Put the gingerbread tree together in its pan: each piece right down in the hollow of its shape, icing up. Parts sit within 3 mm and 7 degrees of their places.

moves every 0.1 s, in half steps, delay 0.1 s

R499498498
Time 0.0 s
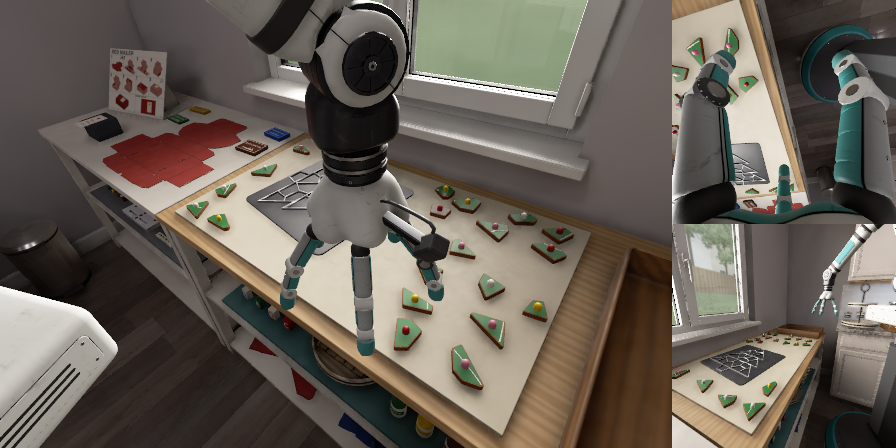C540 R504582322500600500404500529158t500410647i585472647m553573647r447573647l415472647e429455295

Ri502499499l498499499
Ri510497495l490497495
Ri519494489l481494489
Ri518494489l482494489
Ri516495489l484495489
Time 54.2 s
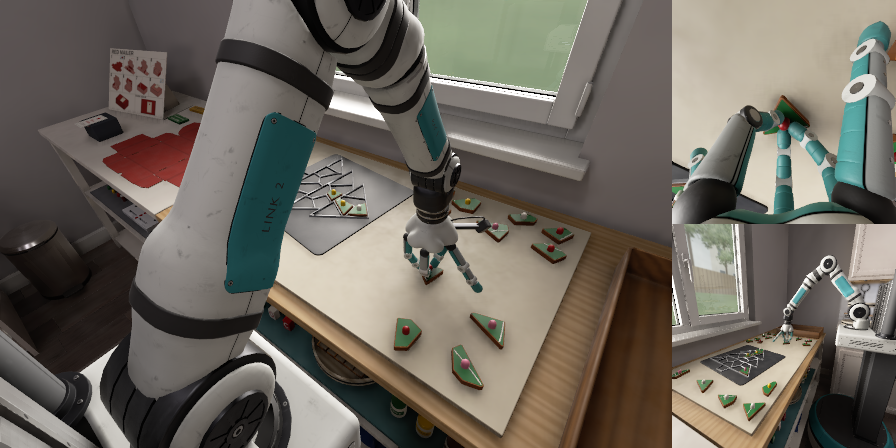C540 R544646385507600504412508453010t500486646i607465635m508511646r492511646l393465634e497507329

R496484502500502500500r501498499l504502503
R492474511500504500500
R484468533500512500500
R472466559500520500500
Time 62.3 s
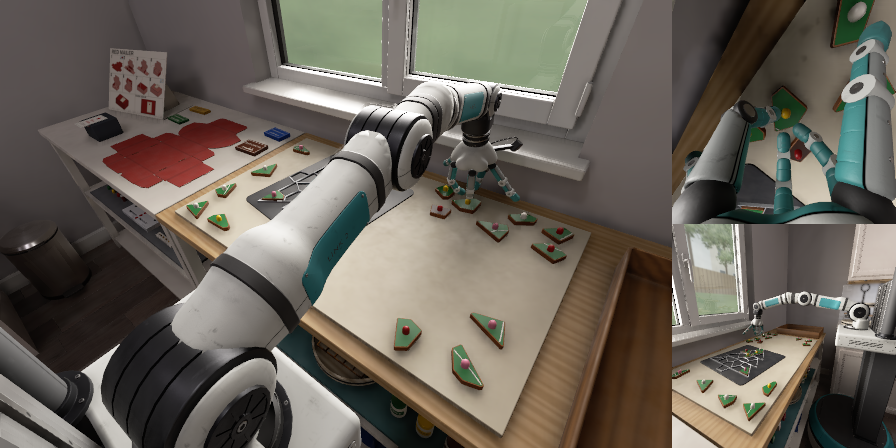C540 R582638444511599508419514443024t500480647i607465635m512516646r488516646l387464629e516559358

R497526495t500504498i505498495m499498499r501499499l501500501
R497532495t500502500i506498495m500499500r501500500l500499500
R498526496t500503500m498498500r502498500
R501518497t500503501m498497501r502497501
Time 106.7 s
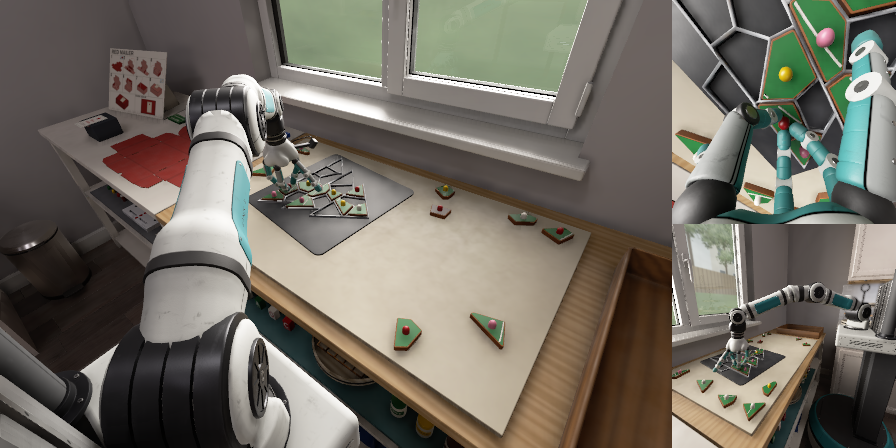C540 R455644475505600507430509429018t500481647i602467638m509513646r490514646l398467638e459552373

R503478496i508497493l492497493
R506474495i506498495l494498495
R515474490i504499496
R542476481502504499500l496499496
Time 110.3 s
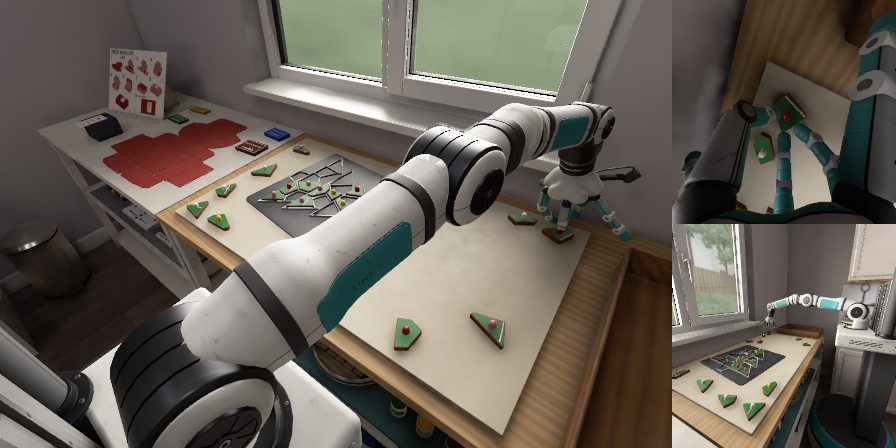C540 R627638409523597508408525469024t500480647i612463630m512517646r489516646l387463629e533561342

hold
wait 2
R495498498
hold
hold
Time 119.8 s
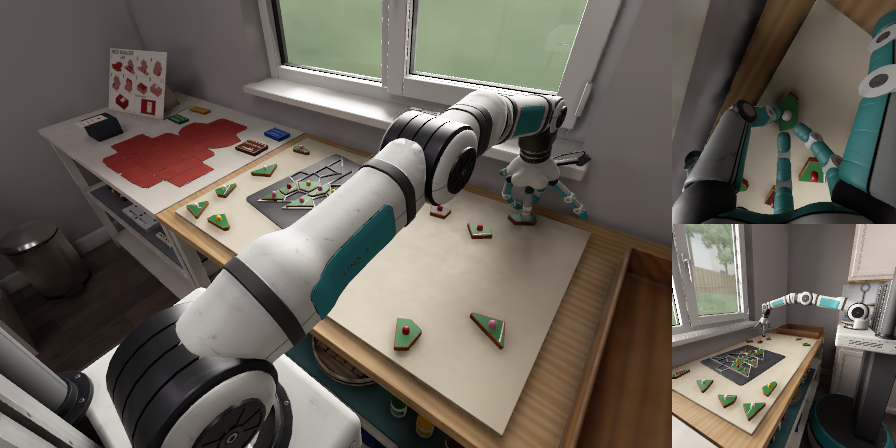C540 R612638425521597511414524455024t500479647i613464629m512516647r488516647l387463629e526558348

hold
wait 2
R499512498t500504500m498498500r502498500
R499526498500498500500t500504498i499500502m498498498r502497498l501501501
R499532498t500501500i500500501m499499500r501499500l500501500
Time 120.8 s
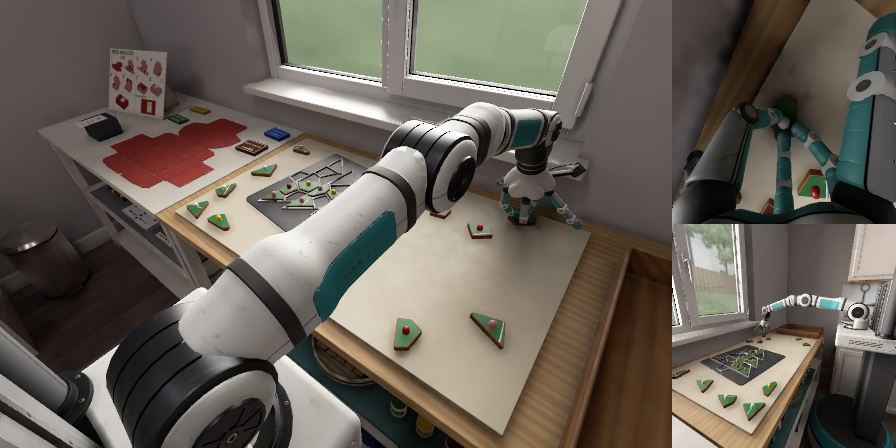C540 R612646425521597511414524454016t500484645i608465633m510513645r491513645l389464631e527562349

Rt500503501
Rt500504500m498498501r502498501
R499504498t500503500m498497501r502497501
Rt500499500m498497501r499501501
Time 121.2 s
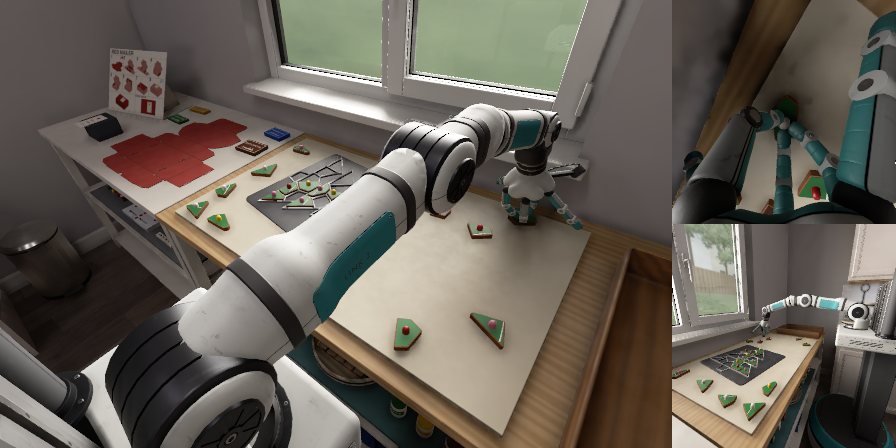C540 R612645425521597512414524454010t500486647i612464630m508511646r492510646l387463629e527562349

Rt500502499m500500499r500500499l501500501
R498502496t500505497i498501502m499500498r501499498l503501503
R498496496i496501503m500501499r502499499l504502504
R492484497500504500500i496501504l505502504
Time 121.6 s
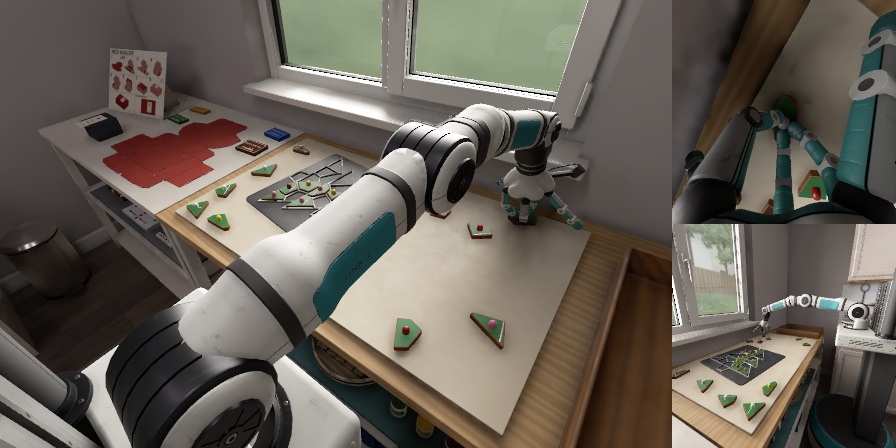C540 R612646425521597511414524454010t500487647i611464631m508510646r492510646l388464630e527562349

R479474499500512500500i497501503m499499499l504501503
R453466504500528500500t500503499m498498499r502497498l503501502
R423466508500544500500l505501504
R397468510500558500500
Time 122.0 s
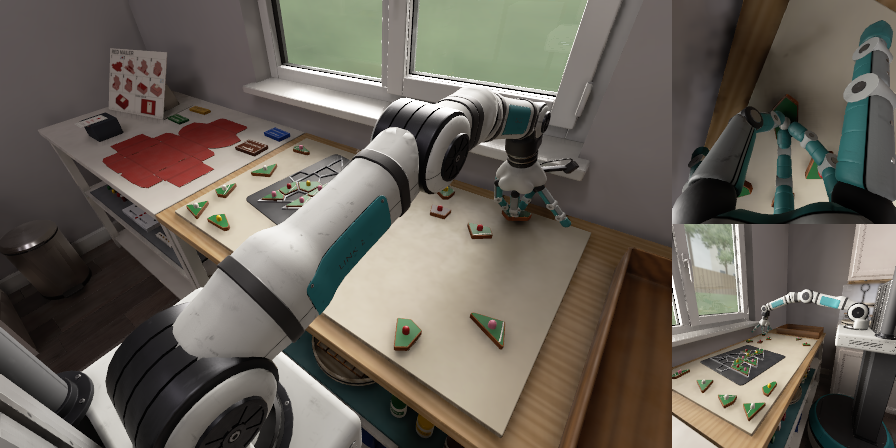C540 R602640426523597507407524472010t500487647i607465635m508511646r493511646l394466635e521549350

R385474512500568500500
R379480513500572500500
R374484514498574501500
R371486515498578501500
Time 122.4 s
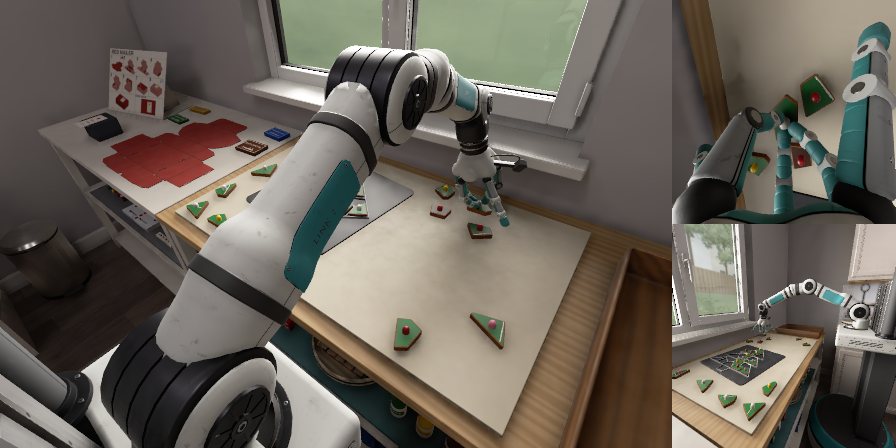C540 R576635429524597495406524523010t500487647i606466635m508511646r493511646l397466638e508537353

R369490516500580500500
R368494515501580502500
R367498513499580503500
R368500515499580503500
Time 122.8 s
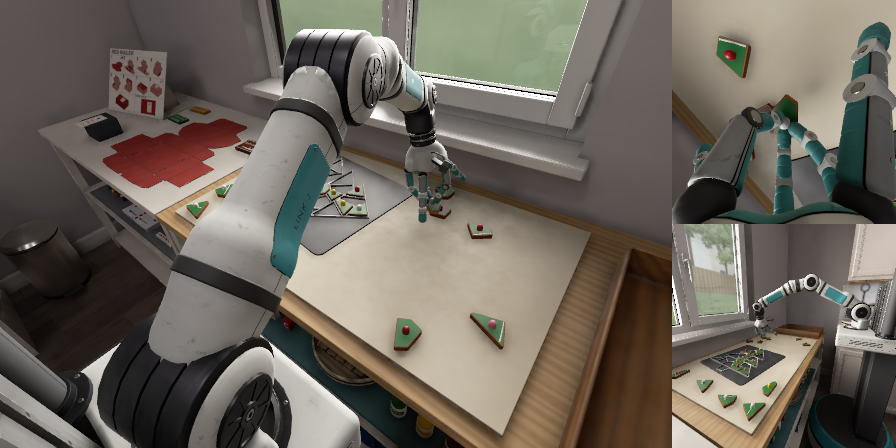C540 R550634432518597484431524568010t500487647i606466635m508511646r493511646l397466638e499534357

R368498515501580502500
R368498515501580502500
R370498514501580502500
R380498513501574502500
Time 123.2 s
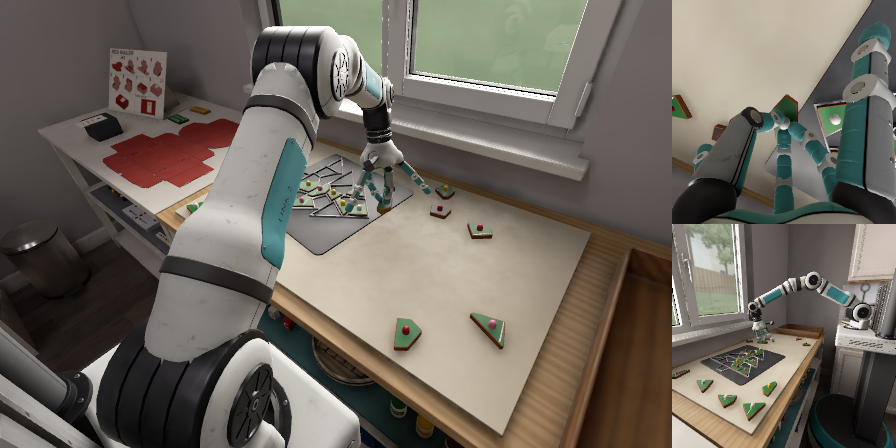C540 R517634436504597476488524596010t500487647i606466635m508511646r493511646l397466638e487533361

R393498511499566503500
R417498509500552504500
R440498506501536502500
R465498502501522502500
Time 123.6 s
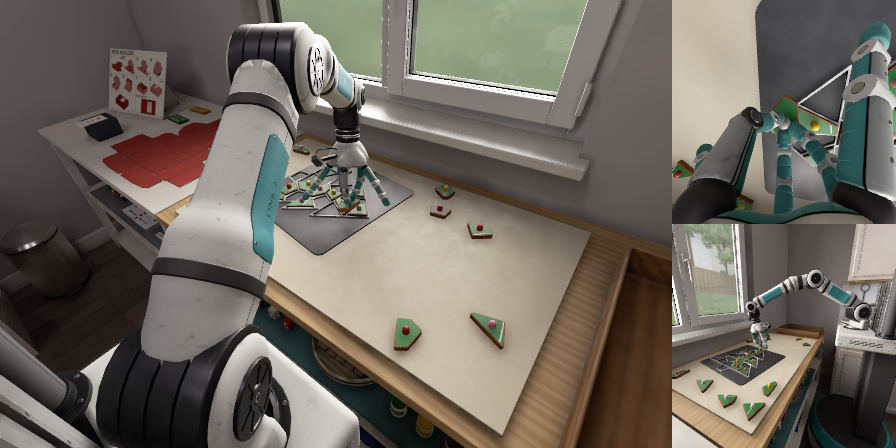C540 R498634438494597476526524593010t500487647i606466635m508511646r493511646l397466638e481532362

R482498500501512502500
R495498498
hold
hold
hold
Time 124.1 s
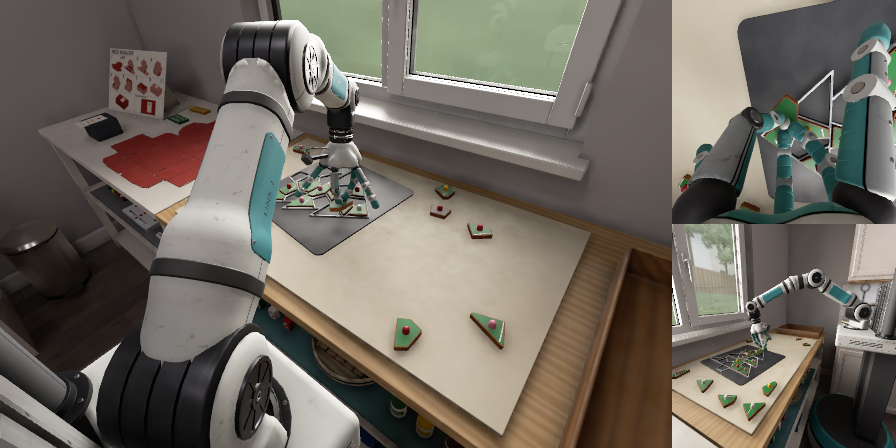C540 R495634439493597477531524592010t500487647i606466635m508511646r493511646l397466638e480532362

hold
hold
R504498498
Rr501497499
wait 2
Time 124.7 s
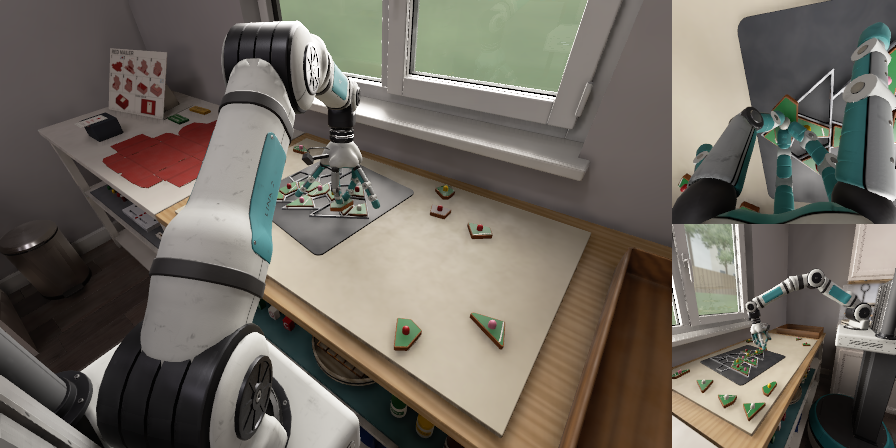C540 R496634439492597477531524592010t500487647i606466635m508511646r492511647l397466638e481532362

B500502500
B500509500
B500522500
B499536500
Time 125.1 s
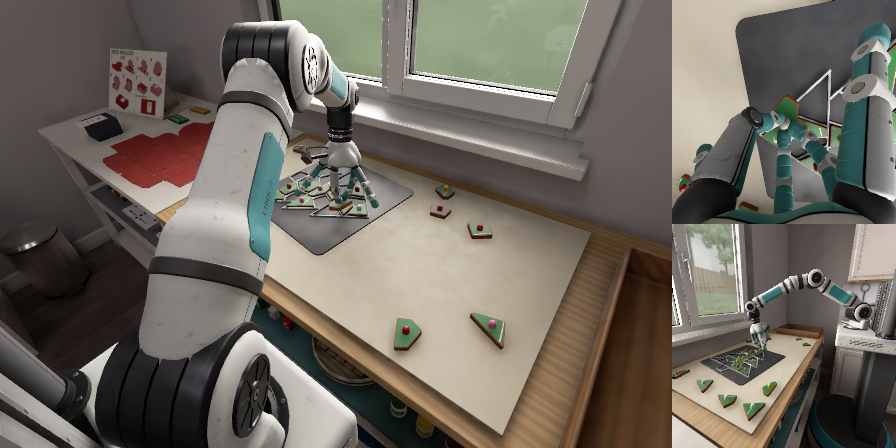C540 R494634440492597477531524592010t500487647i606466635m508511646r492510647l397466638e480532363

B499547500
B499553501
B499554501
B499551500
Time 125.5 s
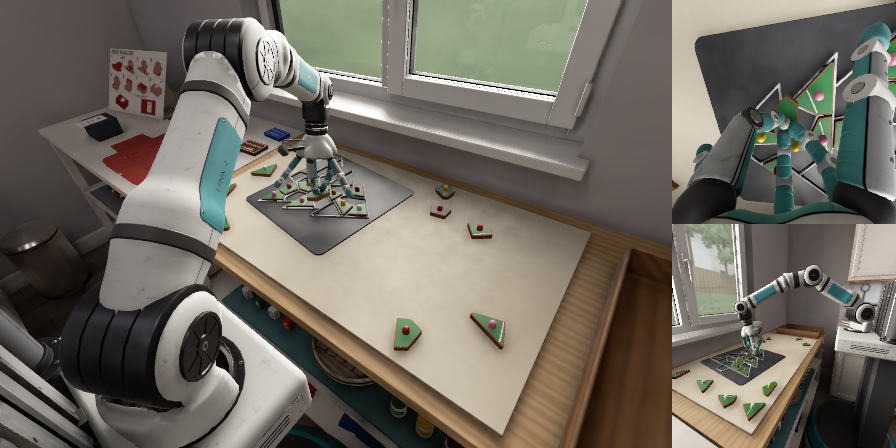C540 R475635456493597477531524592010t500487647i606466635m508511646r492510647l397466638e460532379

B499544500
B499535500
B500523500
hold
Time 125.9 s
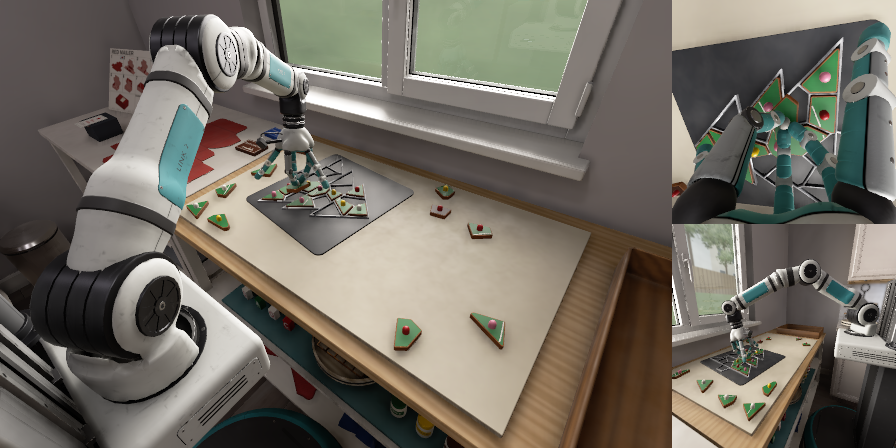C540 R462634466493597477531524592010t500487647i606466635m508511646r492510647l397466638e448532388

hold
R502496495
hold
hold
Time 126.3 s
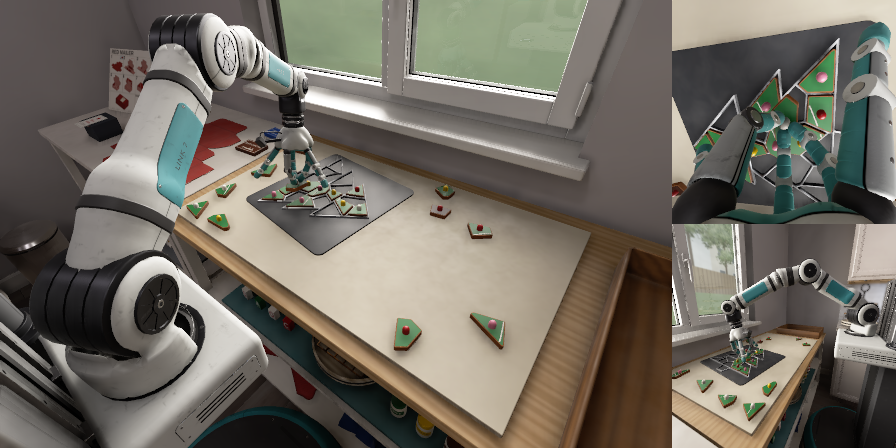C540 R463634465492597477531524592010t500487647i606466635m508511646r492510647l397466638e448531388

hold
hold
hold
R499502498
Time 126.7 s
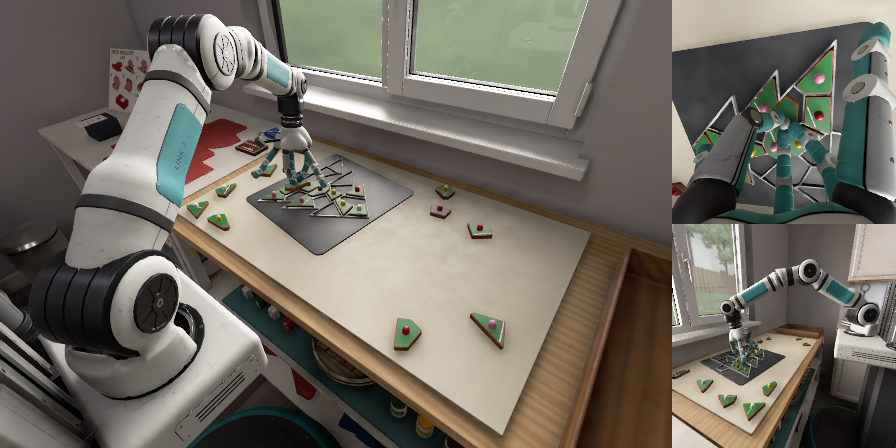C540 R463634466493597477531524592010t500487647i606466635m508511646r492510647l397466638e448532389

R499508498
R496514497t500502499r502497498
R495516498
R495516498
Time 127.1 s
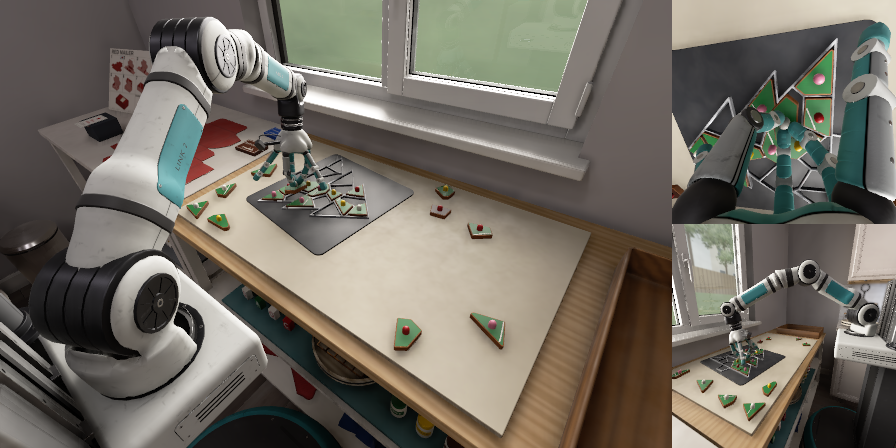C540 R462637466493597477531524592010t500487647i606466635m508511646r492510646l397466638e447533390

R496510500
R497504499
hold
hold
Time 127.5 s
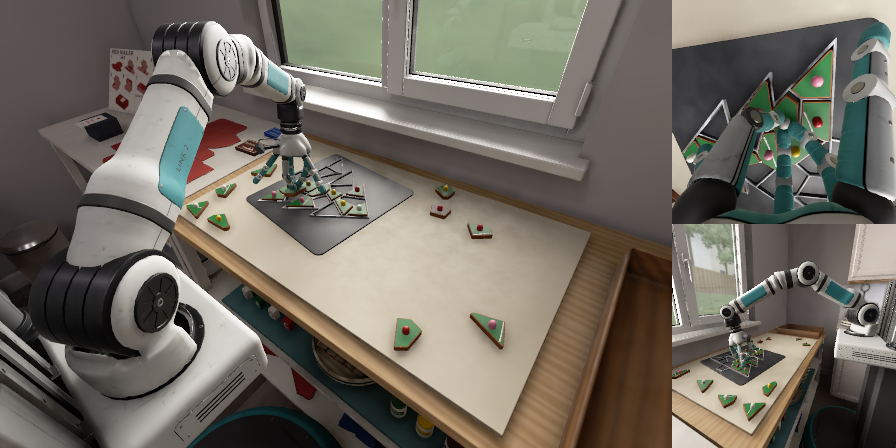C540 R461639466492597477531524592010t500487647i606466635m508511646r492510646l397466638e447534390

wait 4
R499502498501502502500
R499508498
R499512498500502500500
R501510497
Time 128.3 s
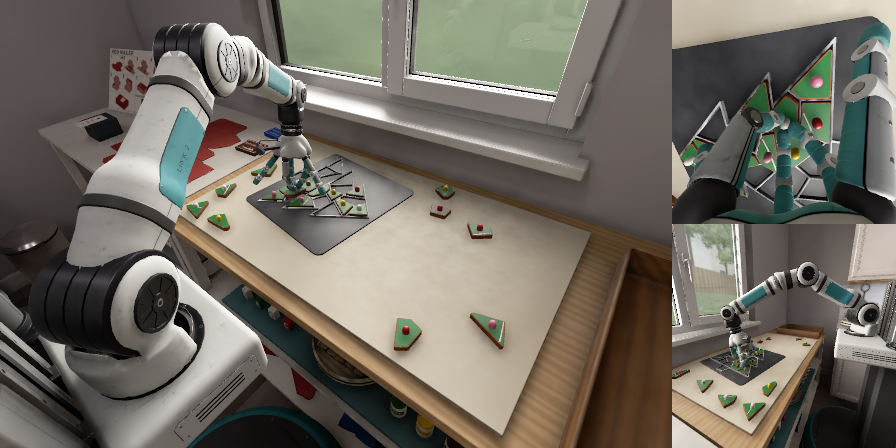C540 R461641466492597477532524592010t500487647i606466635m508511646r492510646l397466638e448535391

R500508496
R500508496
R499508498
R499506498
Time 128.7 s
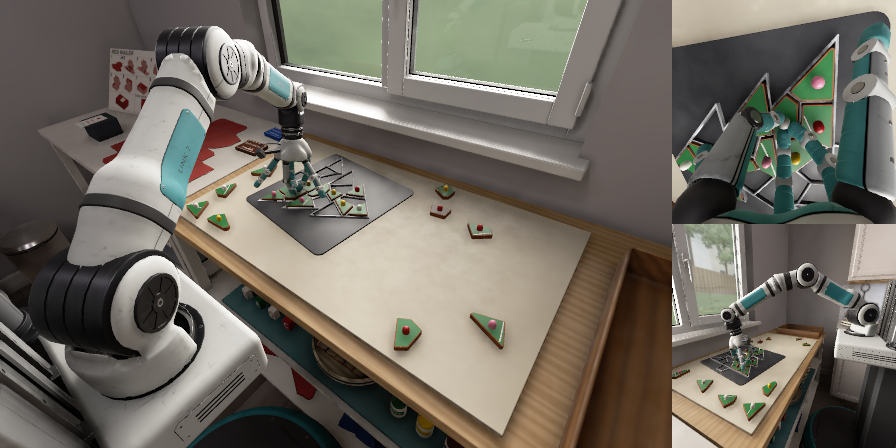C540 R461643466492597477532524591010t500487647i606466635m508511646r492510646l397466638e448536391

R501504497
R501502497
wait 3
Rt500502499i500500499m499500499r501499499
R501498497t500501500m500501500r500500501
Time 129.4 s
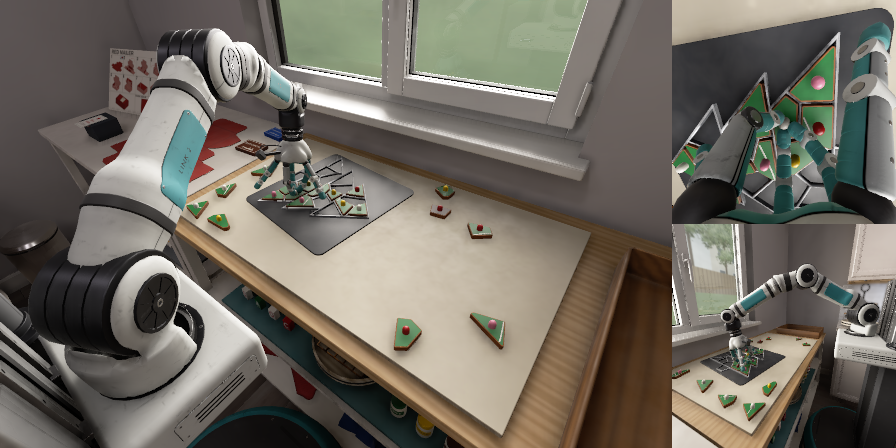C540 R461644466492597477532524592009t500487647i606466635m508510646r493510646l397466638e448537392

Rt500499500r500501500
Ri502499498m501501500r499501500
R500498496t500499500m501501500
R500496496t500498500r499502500
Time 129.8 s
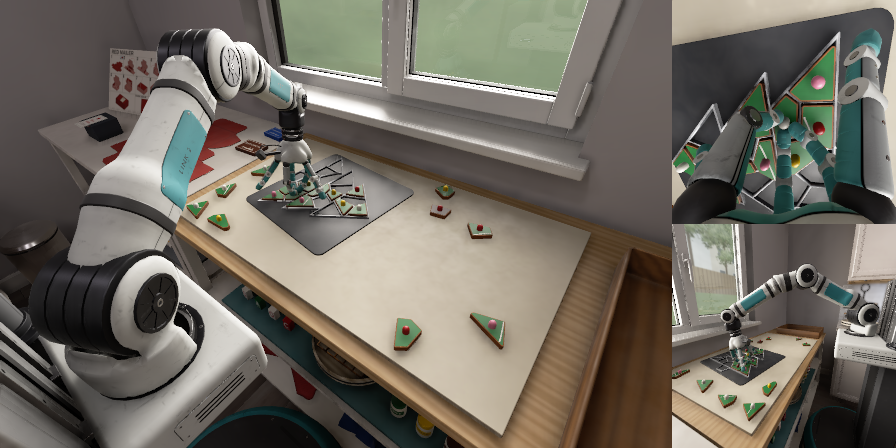C540 R461644466492597477532524591011t500485647i602467638m508511646r492510646l397466638e448537392

R499492498t500494499i505499496m503504500r496505500l499500500
R499490498m503504500r496505500l495499496
R501484497t500496500i504499497m503504501l493498494
R503480496i509497492l496499496
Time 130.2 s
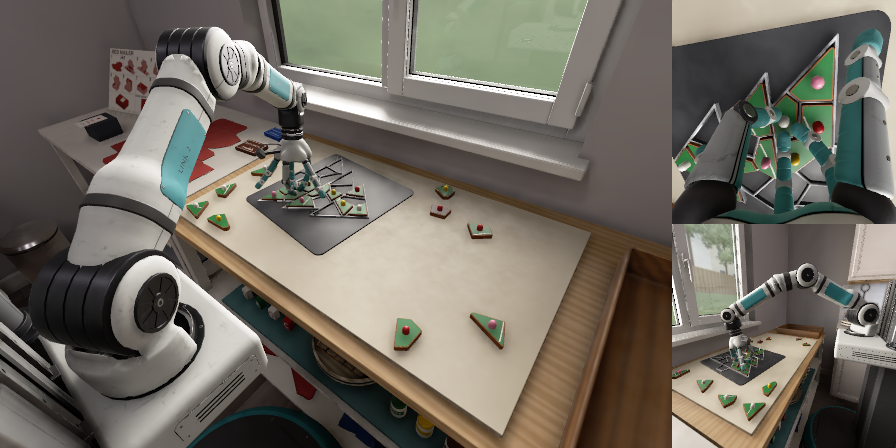C540 R461643466492597477532524591021t500480646i603467638m511514646r489515646l396466637e448536391

R506476495i508497493l495499496
R515476490502500499500r500501501
R542476481i507498494
R572478469504500498500i504499496l496498497
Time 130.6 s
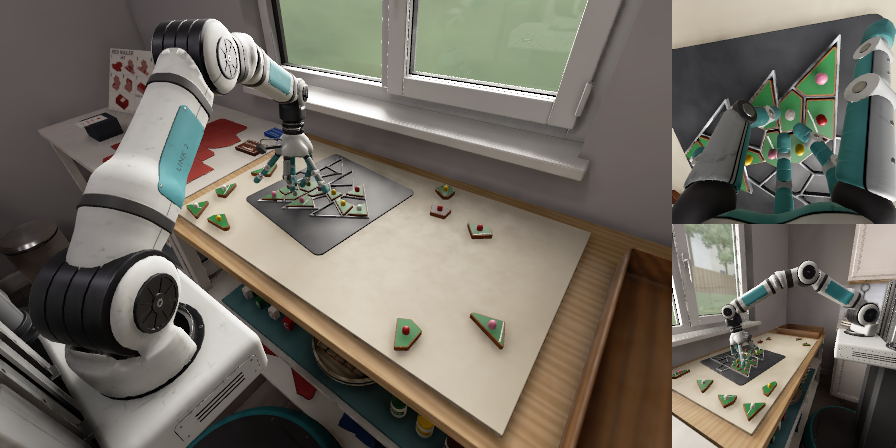C540 R464638465492597478532523592024t500479647i609465633m512516647r488516647l392465634e448533389

R600484457504498500500i503499497l496498496
R614486450504498500500
R621490446504498498500
R623494445504498498500
